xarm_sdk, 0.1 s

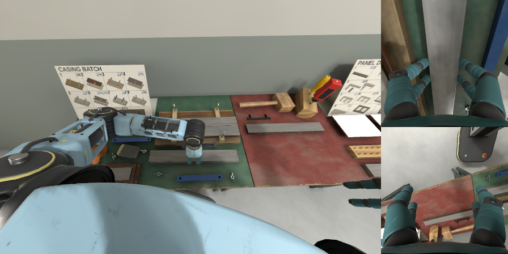R 245 -403 291, 0 0 -100, 0 100 0, 112, tips 19 -66 131, 19 66 131, -19 66 131, -19 -66 131. L 319 61 33, -1 0 -100, -96 -28 1, 52, tips 18 33 131, 19 -35 131, -19 -35 131, -19 33 131. Base. Head 16 58. Camera 118 17 618, 51 15 -85, 27 -96 0
right.set_servo_cartesian([244.6, -402.7, 290.6, 179.8, 0.0, 180.0])
right.set_gripper_position(850)
right.move_thumb(18.6, -65.9, 131.1)
right.move_index(18.6, 65.7, 131.2)
right.move_middle(-18.6, 65.7, 131.2)
right.move_ring(-18.6, -65.7, 131.2)
left.set_servo_cartesian([319.1, 61.2, 33.0, 179.6, 0.1, -73.6])
left.set_gripper_position(398)
left.move_thumb(18.2, 33.4, 131.4)
left.move_index(18.6, -35.1, 131.1)
left.move_middle(-18.6, -35.2, 131.0)
left.move_ring(-18.6, 32.9, 131.0)
base.move(0.0, 0.0, 0.0)
head.move(15.9, 58.0)

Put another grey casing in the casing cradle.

right.set_servo_cartesian([244.7, -402.6, 290.7, 179.9, 0.0, 180.0])
left.set_servo_cartesian([319.3, 61.2, 33.0, 179.7, 0.1, -73.6])
left.set_gripper_position(255)
left.move_thumb(18.2, 3.4, 120.4)
left.move_index(18.6, 8.9, 113.1)
left.move_middle(-18.6, 8.8, 113.0)
left.move_ring(-18.6, -9.1, 113.0)
